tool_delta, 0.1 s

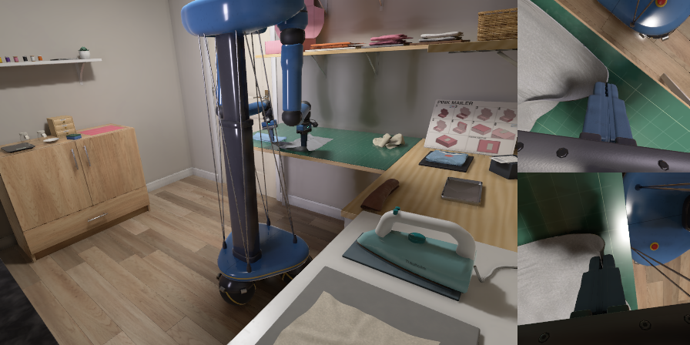R 247 523 1804, -2 100 -2, -65 -3 -76, 2. L 60 523 1961, 14 98 -11, -96 16 24, 1. Base. Camera 1380, -2 36 93, 100 6 0

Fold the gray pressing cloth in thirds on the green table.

R499509512497500500503 L507505511495499516499 B500500500
